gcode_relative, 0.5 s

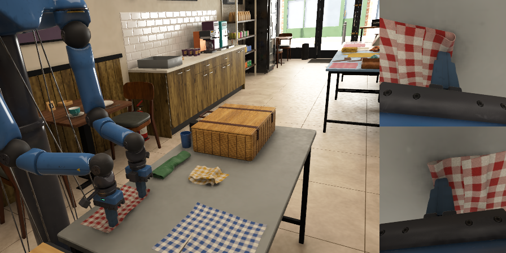R 451 -94 814, 0 0 -100, -100 -9 0, 0. L 435 88 814, 1 -1 -100, 100 9 1, 0. Base. Camera 1139 -663 1451, -49 80 -34, 87 49 -7

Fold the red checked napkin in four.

T1 G91 G1 X-24.0 Y0.2 Z-0.1 A0.0 B-0.1 C-1.0 S0.0
T2 G91 G1 X-21.5 Y-0.5 Z-0.4 A0.0 B-0.2 C-0.8 S0.0
